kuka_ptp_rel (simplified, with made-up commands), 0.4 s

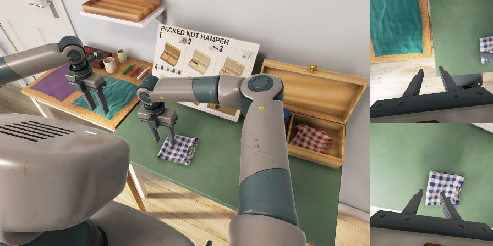R joints 93 -3 -102 88 -87 82 -88, 527 133 825, 0 -7 -100, -1 -100 7, 56. L joints 99 66 -95 112 94 -91 41, 535 404 919, 0 0 -100, -8 -100 0, 52. Torso joints 624. Base. Camera 28 -169 1569, 61 26 -75, 33 -94 -5

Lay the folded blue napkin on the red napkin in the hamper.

R: PTP_REL {A1 -1.71, A2 -0.20, A3 -1.25, A4 -0.57, A5 -1.58, A6 -1.19, A7 -0.01}
R: GRIP(56.5)
